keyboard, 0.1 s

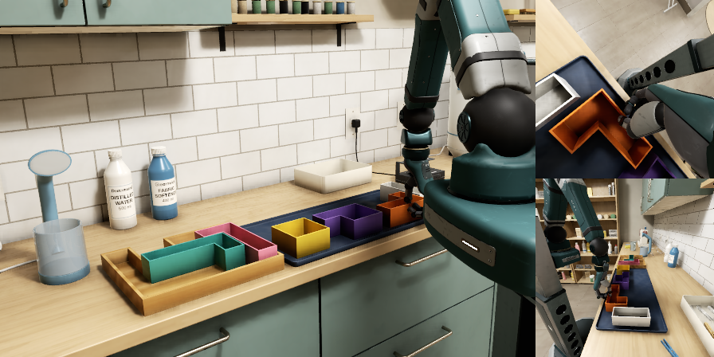R 335 394 1193, -40 80 45, 53 60 -60, 0, tips 18 54 118, 23 64 101, 5 66 108. Base. Camera 441, -1 25 97, 100 4 0

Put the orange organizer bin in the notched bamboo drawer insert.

> r14
